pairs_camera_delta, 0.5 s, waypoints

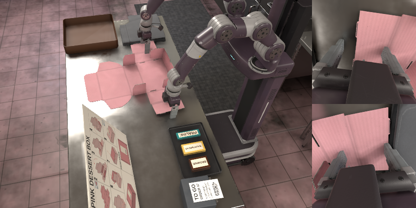R -67 -347 1695, -6 67 74, -27 -72 64, 92. L 69 20 1396, -8 62 78, -26 -77 58, 92. Base. Camera 1086, 1 -65 -76

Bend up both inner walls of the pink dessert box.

R: position x=-5 y=+6 z=+18 rotation rx=-3.3 ry=+0.1 rz=-1.6 grip=+2 | L: position x=-8 y=-21 z=+17 rotation rx=-0.2 ry=+0.0 rz=-0.2 | base forward=+0 left=+0 turn_left=+0.0
